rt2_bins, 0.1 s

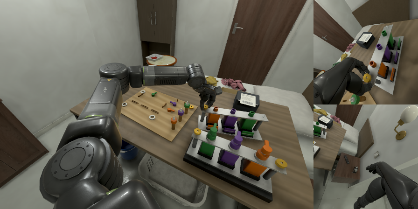R 364 -335 1191, 0 0 -100, 100 0 0, 96, tips 15 -12 123, 21 106 124, 4 106 125, -13 107 122, -28 104 102. L 556 351 971, -1 0 -100, -100 4 1, 27, tips 14 -26 124, 24 -68 126, 6 -68 126, -9 -40 59, -22 -40 54. Base. Head 54 37. Camera 60 70 1400, 45 65 -62, 81 -59 -3

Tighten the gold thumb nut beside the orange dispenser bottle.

0 128 128 128 128 128 128 0 128 128 128 128 128 128 128 128 128 128 128 128 128 128 128 128 128 128 128 128 165 175 128 128 128 128 128 128 128 128 128 128 128 128 128 128 128 128 128 128 128 128
